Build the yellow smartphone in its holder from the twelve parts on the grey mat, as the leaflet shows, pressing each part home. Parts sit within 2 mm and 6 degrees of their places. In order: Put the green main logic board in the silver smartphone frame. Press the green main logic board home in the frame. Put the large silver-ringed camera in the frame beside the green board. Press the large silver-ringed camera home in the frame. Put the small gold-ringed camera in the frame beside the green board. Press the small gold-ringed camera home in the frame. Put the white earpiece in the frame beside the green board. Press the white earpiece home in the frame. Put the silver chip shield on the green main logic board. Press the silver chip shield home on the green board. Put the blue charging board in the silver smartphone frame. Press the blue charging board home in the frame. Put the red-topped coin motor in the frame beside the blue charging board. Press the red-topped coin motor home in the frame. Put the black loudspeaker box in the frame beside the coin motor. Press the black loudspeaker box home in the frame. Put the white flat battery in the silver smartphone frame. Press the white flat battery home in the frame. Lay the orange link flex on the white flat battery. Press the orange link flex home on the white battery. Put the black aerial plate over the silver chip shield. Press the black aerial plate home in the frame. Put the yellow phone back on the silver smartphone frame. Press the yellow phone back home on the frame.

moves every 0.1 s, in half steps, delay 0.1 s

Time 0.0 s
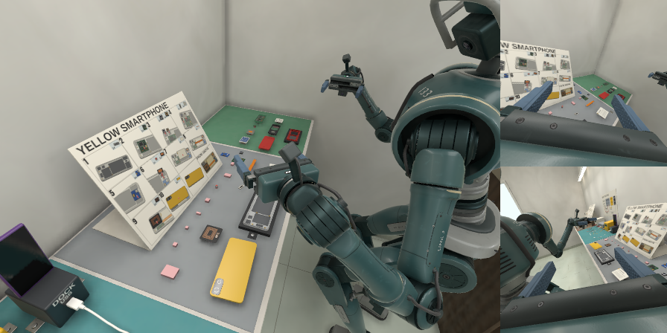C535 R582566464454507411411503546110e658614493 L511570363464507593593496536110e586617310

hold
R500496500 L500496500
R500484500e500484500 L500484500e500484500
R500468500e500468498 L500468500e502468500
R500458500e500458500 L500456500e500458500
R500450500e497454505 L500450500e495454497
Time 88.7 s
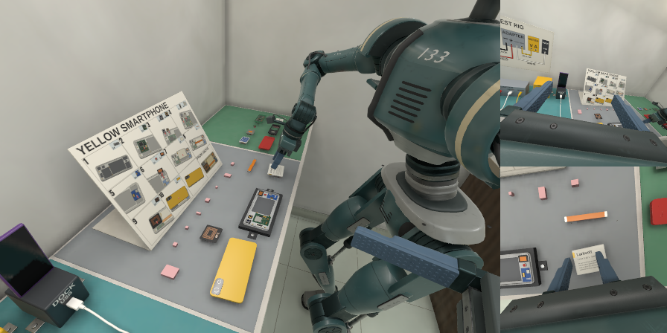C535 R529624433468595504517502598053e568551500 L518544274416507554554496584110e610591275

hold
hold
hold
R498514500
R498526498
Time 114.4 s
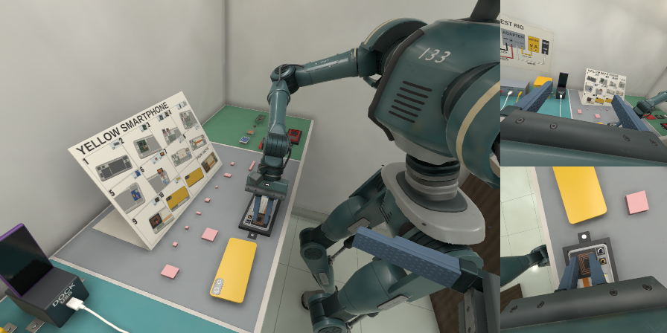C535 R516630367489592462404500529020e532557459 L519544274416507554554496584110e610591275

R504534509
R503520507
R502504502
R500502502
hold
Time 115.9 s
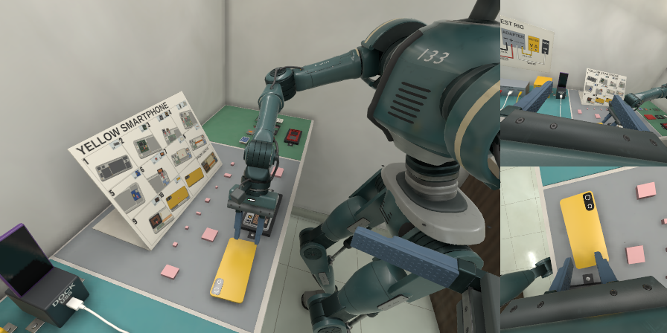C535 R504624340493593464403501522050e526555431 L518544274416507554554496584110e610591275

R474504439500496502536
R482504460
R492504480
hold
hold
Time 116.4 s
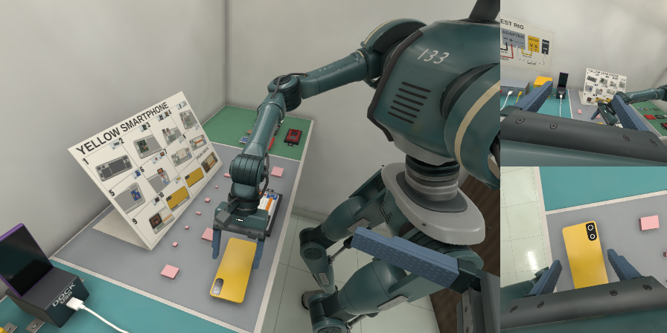C535 R500625330493593464402501520086e527556420 L518544274416507554554496584110e610591275

hold
hold
R498514500
R498528500498498500500
R500530500
R498526502
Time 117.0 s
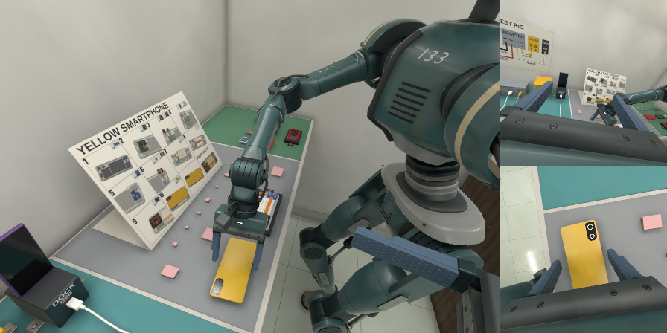C535 R500629330493593463402501520086e528558419 L518544274416507554554496584110e610591275

R498518500
R500512500
hold
R500502500
R500502500500500500486
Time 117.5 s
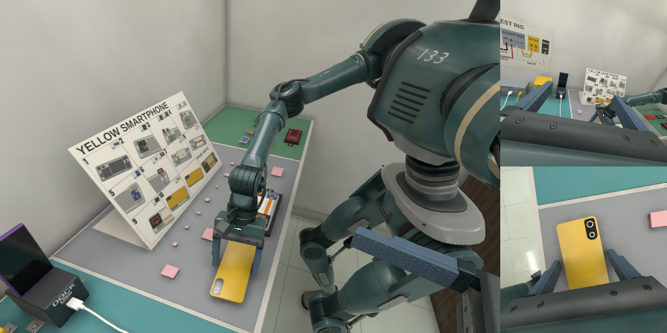C535 R500632330493593463402501520086e529560418 L518544274416507554554496584110e610591275

hold
hold
hold
hold
hold
R503482507
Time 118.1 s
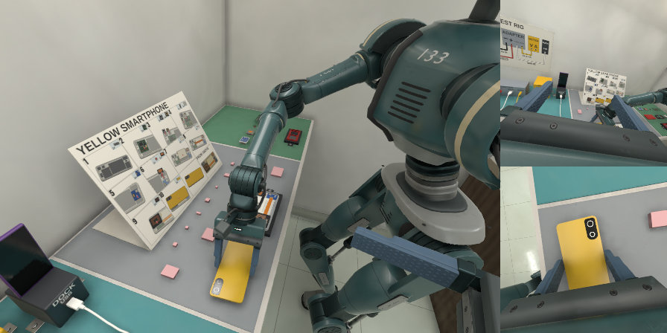C535 R500633330493593463402501520074e529560418 L518544274416507554554496584110e610591275

R507468518
R513468546500502500500
R524476572500504500500
R531486588500504500500
R533494590500504500500
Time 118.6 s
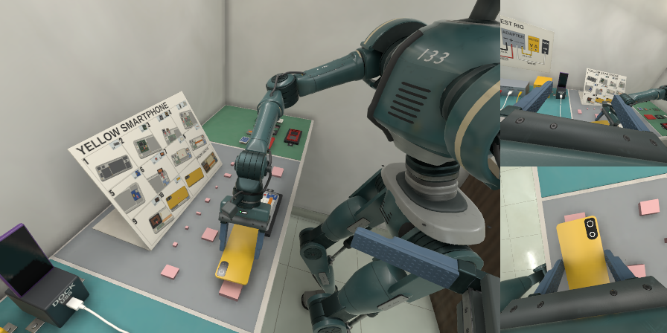C535 R504626342492593463402500522074e526555437 L518544274416507554554496584110e610591275

R533498590500506498500
R532502592500506498500
R532504592e521488586
R533506590502504498500
R529506575
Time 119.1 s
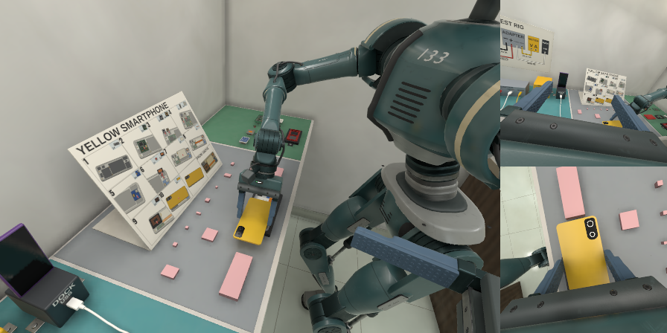C535 R513626368491593463403500526074e531553462 L518544274416507554554496584110e610591275

R522510560500502500500
R514514540500502500500
R508518522
hold
hold
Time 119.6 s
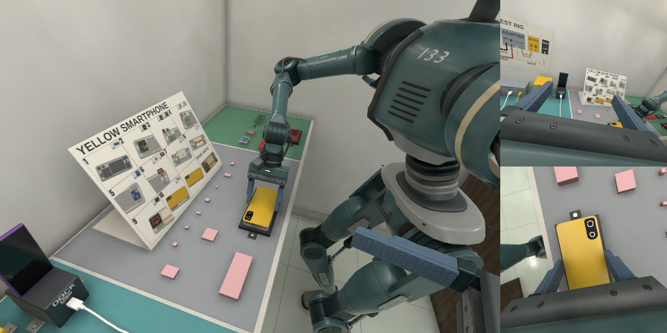C535 R517629380490593464404500528074e536553470 L518544274416507554554496584110e610591275

hold
R500500500
hold
R500502500
R500504498
R500504498
R500504500
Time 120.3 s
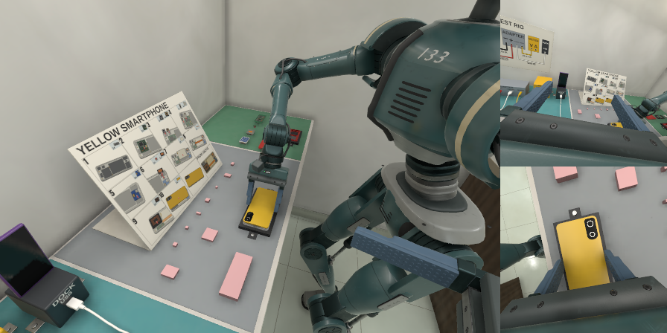C535 R517630380490593464404500528074e536554470 L518544274416507554554496584110e610591275

hold
R500502500500500500505
hold
hold
hold
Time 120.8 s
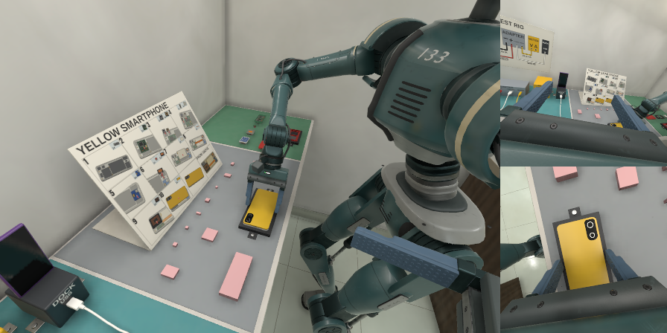C535 R517630380490593464404500528079e536554470 L518544274416507554554496584110e610591275

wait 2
R500494500
R500490500
R498494498
R499500496
R499502496
hold
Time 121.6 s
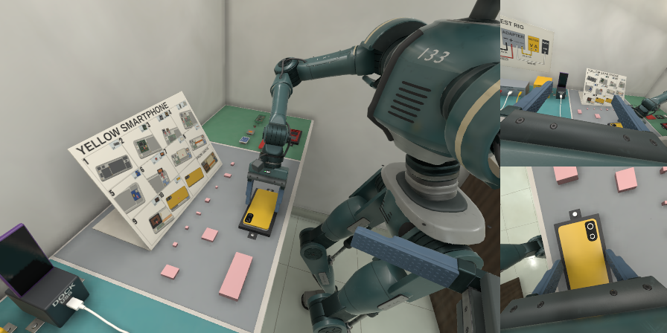C535 R517629379490593464404500528079e535554469 L518544274416507554554496584110e610591275

hold
R500500500500500500468
hold
hold
hold
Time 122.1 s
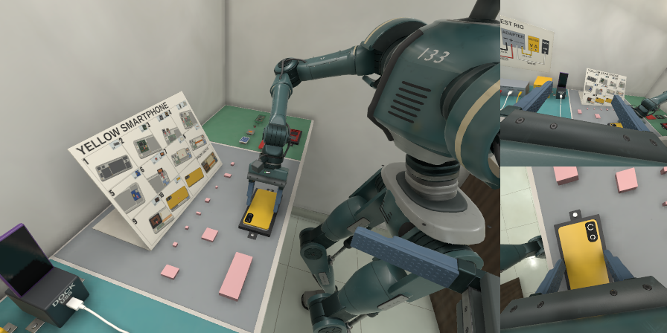C535 R517629379490593464404500528062e535554469 L518544274416507554554496584110e610591275

hold
hold
hold
R502506502
R502512502
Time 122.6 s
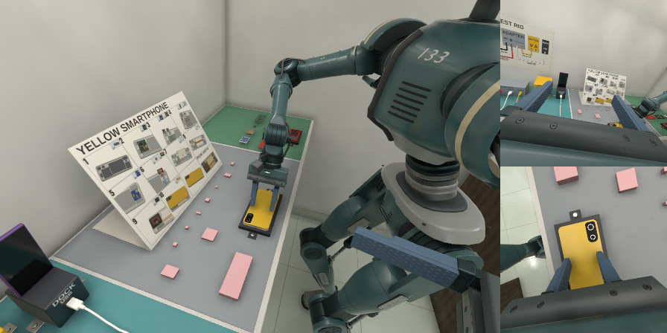C535 R517629379490593464404500528047e535554469 L518544274416507554554496584110e610591275

R502516502
R503520505
R503526505
R505532507
R507536507
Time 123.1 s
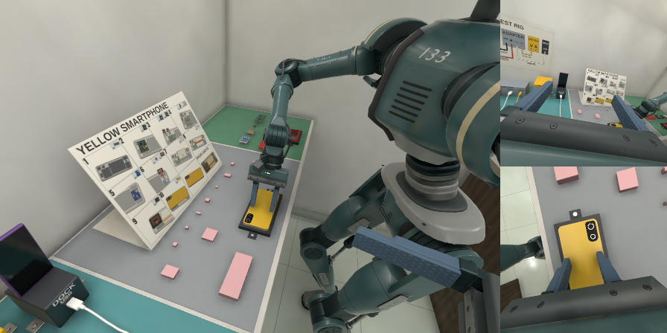C535 R517630379489592462404500528047e536555470 L519544274416507554554496584110e610591275

R506540509
R506542509
R506538509
R503522505e496504491
R502506502e492494490
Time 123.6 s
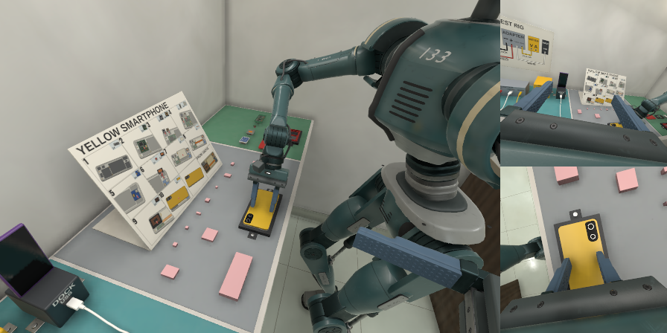C535 R517630379489592462404500528047e536554470 L519544273416507554554496584110e610591275

R502502500
hold
hold
hold
R502484502
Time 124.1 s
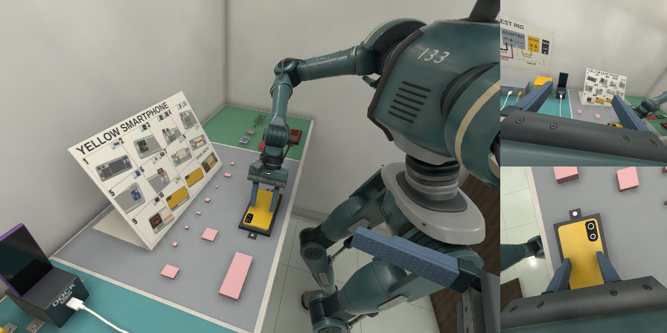C535 R517630379490593464404500528047e535554469 L518544274416507554554496584110e610591275

R503462507
R505438517
R508428530500500500540
R510426539500500500540
R512432541500500500540
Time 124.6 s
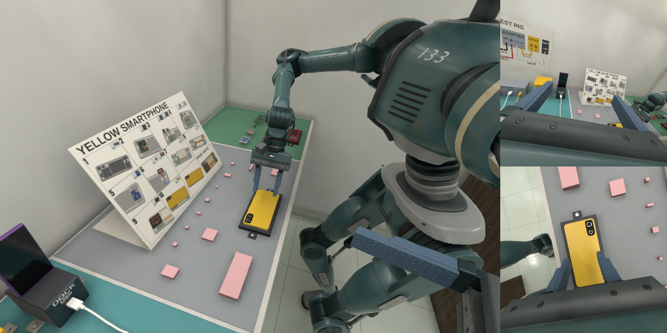C535 R519614386489593464404500528058e538545478 L518544274416507554554496584110e610591275

R511446535500500500540e519460537
R507460526500500500540
R503480513500500498534
hold
hold
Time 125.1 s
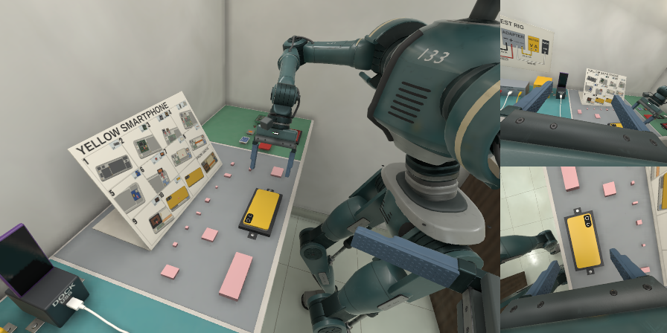C535 R521605392490593464404500528103e541539484 L518544274416507554554496584110e610591275

hold
R500500500
hold
hold
hold
